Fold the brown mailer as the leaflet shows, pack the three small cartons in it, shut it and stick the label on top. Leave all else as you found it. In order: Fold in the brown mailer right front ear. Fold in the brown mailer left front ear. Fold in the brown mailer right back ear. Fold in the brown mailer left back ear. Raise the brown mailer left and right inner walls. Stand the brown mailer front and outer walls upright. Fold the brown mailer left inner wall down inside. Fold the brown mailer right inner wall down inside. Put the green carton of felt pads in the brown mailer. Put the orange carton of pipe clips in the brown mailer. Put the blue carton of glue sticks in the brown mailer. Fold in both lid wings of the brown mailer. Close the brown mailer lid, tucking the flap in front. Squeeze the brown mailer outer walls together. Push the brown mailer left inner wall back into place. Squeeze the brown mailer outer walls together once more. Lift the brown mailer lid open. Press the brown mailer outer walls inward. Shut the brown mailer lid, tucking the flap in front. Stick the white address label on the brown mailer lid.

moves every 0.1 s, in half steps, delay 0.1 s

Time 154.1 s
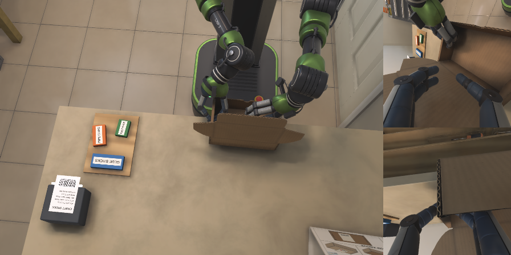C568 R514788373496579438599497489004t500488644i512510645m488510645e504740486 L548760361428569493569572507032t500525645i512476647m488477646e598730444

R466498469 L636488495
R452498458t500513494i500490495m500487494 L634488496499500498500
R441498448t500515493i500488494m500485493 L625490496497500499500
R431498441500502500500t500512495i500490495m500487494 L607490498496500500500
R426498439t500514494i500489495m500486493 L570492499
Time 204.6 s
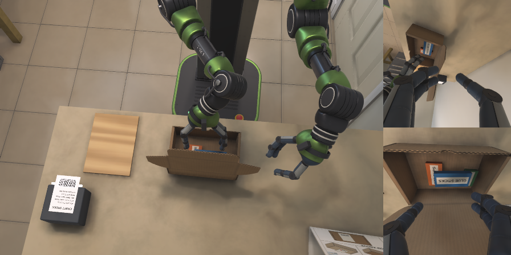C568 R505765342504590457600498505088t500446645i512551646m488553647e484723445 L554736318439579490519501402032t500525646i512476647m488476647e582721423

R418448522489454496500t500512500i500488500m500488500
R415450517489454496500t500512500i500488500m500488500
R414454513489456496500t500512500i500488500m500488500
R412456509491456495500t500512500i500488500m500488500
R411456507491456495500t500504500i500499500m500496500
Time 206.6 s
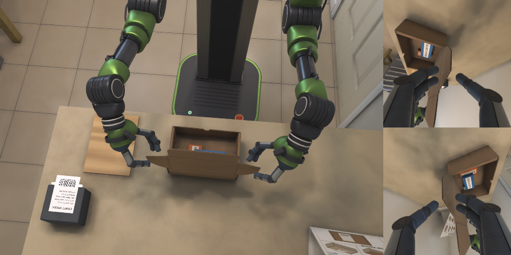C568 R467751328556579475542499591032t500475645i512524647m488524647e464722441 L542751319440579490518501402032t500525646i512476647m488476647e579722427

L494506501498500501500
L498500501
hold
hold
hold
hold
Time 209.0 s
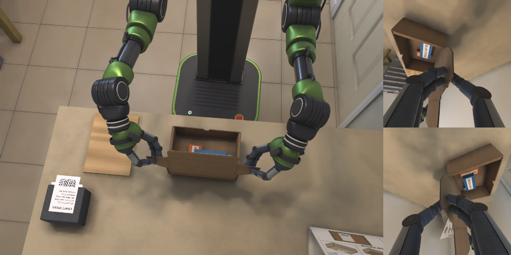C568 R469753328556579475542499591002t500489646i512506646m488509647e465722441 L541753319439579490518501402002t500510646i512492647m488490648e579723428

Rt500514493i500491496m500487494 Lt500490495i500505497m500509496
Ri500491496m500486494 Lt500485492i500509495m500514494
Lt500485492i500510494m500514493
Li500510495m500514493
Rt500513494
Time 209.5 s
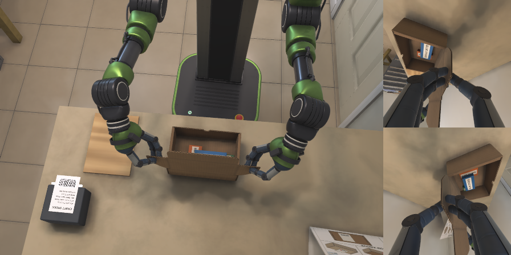C568 R469753328556579475542499591000t500491644i512504645m488508646e465722441 L540753319439579490518501402000t500508644i512494646m488491647e579723428

Lm500514494
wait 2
R501498508500514500500 L500498509500484500500
R502498514500528500500 L498498514500470500500
R505498520500540500500 L498498521499460498500
R506498524500544500500 L497496523499456498500
R508498523500546500500 L496496524500454500500
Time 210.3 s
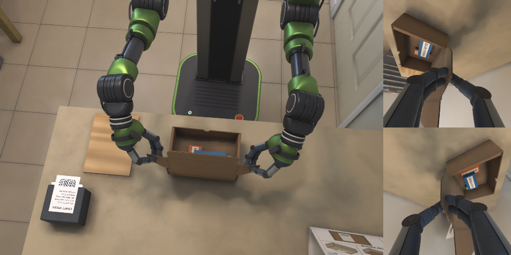C568 R470753329552579467555499583000t500491644i512504645m488508647e468724448 L540753321442579480533501406000t500508644i512495645m488491647e578724434

R509498520501546502500 L493498523500454500500
R513498518501546502500 L492498521500454500500
R515498518500544500500 L492498521500454500500
R517498519499544498500 L489498520500452500500
R517498519501546497500 L488498521501452502500i500508496m500515493
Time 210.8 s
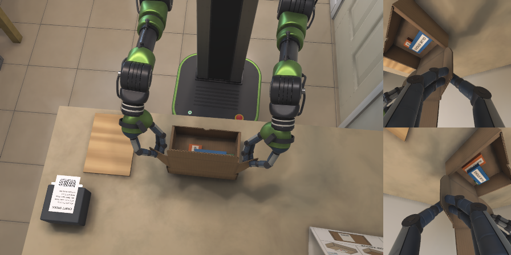C568 R471753332539579454577499564000t500490644i512504645m488508647e471725454 L539753325450579465559501419000t500508644i512495645m488491647e578726441

R519498518501546497500 L485498520501452502500
R520498515501546497500 L483498521502454504500
R522500514500544496500 L480498520502454505500
R524500515499544494500 L480498520501454508500
R526500514498544490500 L478500519500456511500
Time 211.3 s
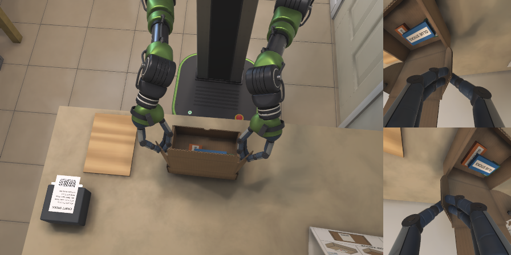C568 R475753336523579443594497533000t500490644i512504645m488507646e473726458 L537753329465579449584503446000t500508644i512495645m488492646e576726444

R529500515496542486500 L474500521499456512500
R532504516493538484500 L473502523497460517500
R531508521485532482500 L472506526489466520500
R528514527475522487500 L480514533478478519500
R521520537466514493500i500490495m500490495 L487520539466486513500
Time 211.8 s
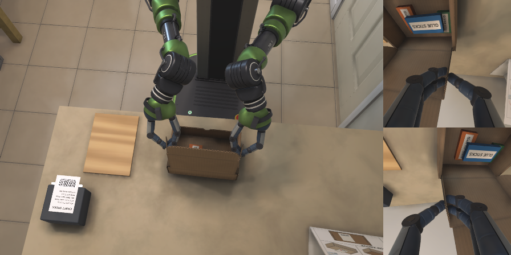C568 R479754338513574434599489508000t500491644i512505645m488506646e474726460 L533753332473575439595510471000t500508644i512493646m488493646e574726444

R514524540461506500500 L496524544460494509500t500487494i500511495m500512494
R509528540457502502500 L498528543459498506500
R508532538458498504500 L500530539459502506500
R507536534458496504500 L500534535458504504500
R506538532459496506500 L501536532458504504500
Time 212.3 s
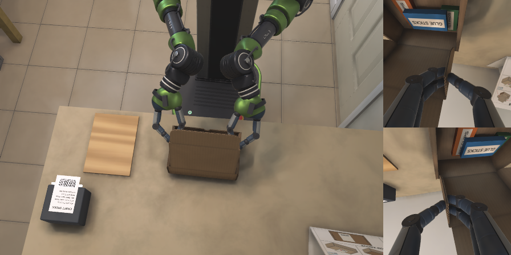C568 R482757345509554416599490504000t500491644i512505645m488506646e471727475 L532758339473554420596510475000t500508644i512493646m488493646e582727457

R505540531459496506500 L501540532458506504500
R504542529457494506500 L502540530458506504500
R503544527457494506500 L502542528457506502500
R503546525459494506500 L503544525457504502500
R504546523459496506500 L501544522458504504500
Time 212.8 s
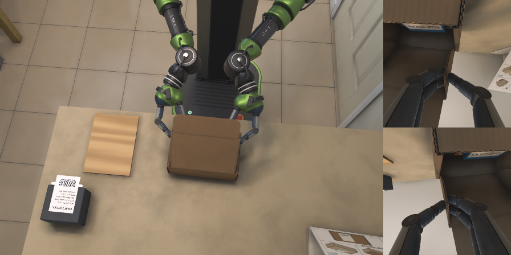C568 R482764351509526404600497508000t500491644i512505645m488506646e468726484 L533764345470527408595504470000t500507644i512493646m488493646e588727464

R503544521460498505500 L502542519460502503500
R503540516465498505500t500512495i500488494m500491496 L500538515464502503500
R503528512477498502500 L499526512477502502500
R501516508487498501500
hold
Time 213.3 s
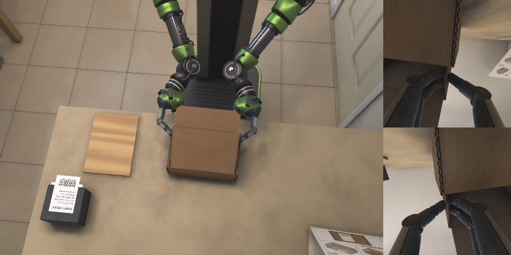C568 R482772354510500401599502510000t500491644i512506645m488506646e469727480 L533772348468500405595497469000t500508644i512493646m488493646e585727460

Lt500488495i500513494
hold
L501498502500500500500
hold
Lt500494497i500507497m500506497
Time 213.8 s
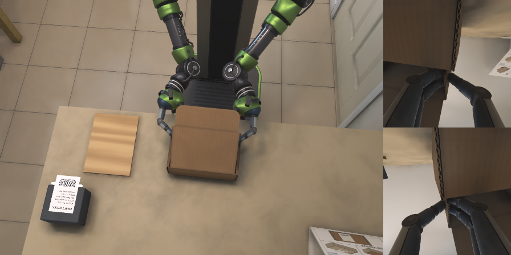C568 R482772355510498401599503510000t500491644i512506645m488506646e469727480 L533772349468499405595497468000t500508644i512493646m488494646e585727460

Lt500500499i500500501m500501500
Lt500501500i500498500m500498500
Lt500502500i500497500m500497500
Lt500503500i500496499m500496499
Rt500511495i500487493 Lt500508500i500492500m500491500
Lt500519500i500484500m500483500
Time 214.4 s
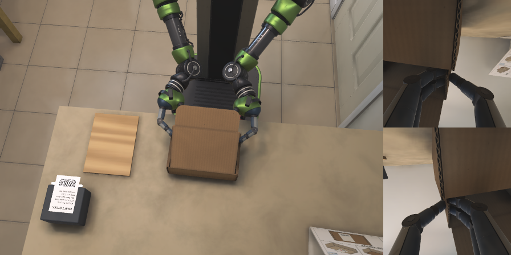C568 R482772355510498401599503510000t500491644i512506645m488506646e469727480 L533772349468499405595497468005t500512644i512489646m488490646e585727460

R501500502 Lt500526501i500477501m500477501
L501500502t500528501i500475501m500474501
Lt500521500i500476500m500476500
Lt500512500
hold
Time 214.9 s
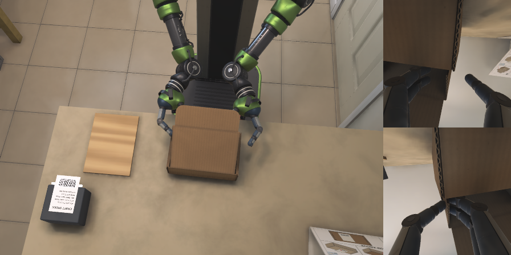C568 R482772355510499401599503510000t500491644i512506645m488506646e469727480 L533772349468499405595497468070t500545645i512458647m488458647e585727460

hold
Lt500501500
L500498511
L503500527
L507500549
L511500572
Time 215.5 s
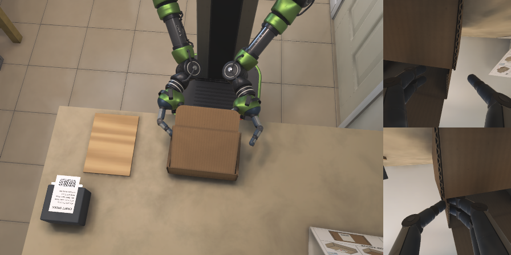C568 R482772354510499401599503510000t500491644i512506645m488506646e469727480 L533772350468499405595497468078t500548645i512453647m488453646e585727460

L528500577498498501500
L558500566498492501500
Ri500486492m500492496 L575498534503486503500
L572494498516478506500
L557490470526472508500
